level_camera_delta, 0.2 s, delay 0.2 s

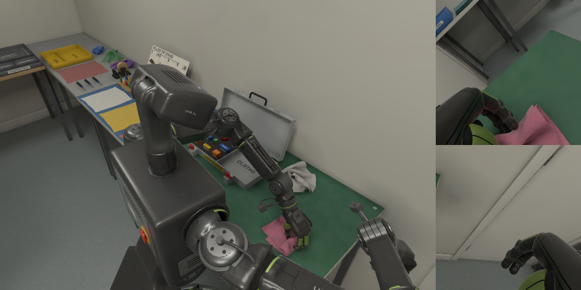R 455 786 435, 0 100 0, 98 0 18, 40, tips 15 19 124, 23 75 125, 7 75 125, -10 40 66, -21 39 59. L 248 920 599, 0 100 1, -59 0 81, 24, tips 15 -25 125, 24 -64 126, 6 -64 126, -10 -40 66, -21 -39 59. Base. Camera 937, -1 62 79, 100 2 0

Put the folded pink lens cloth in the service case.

R500500500500500500501t500500500m500500500r500500500l501500499 L498502503500500500484t500492500i500509500m500509500r500500500l500500500 B500500500
